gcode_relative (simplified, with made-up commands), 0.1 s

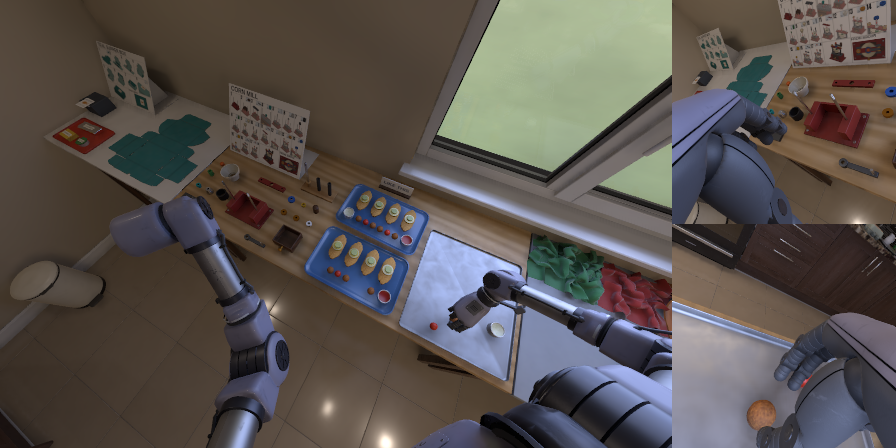R 114 -459 56, 0 0 -100, -25 97 0, 44, tips 15 17 124, 23 76 125, 5 76 126, -11 40 66, -27 38 59. L 608 165 390, 0 0 -100, -100 0 0, 96, tips 15 12 123, 26 -105 124, 5 -106 125, -16 -106 122, -40 -102 103. Base. Camera 219 -28 913, 44 -20 -88, -42 -91 0

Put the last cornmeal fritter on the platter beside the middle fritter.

T1 G91 G1 X0.0 Y0.3 Z-5.5 A0.0 B0.0 C0.0 S34.5
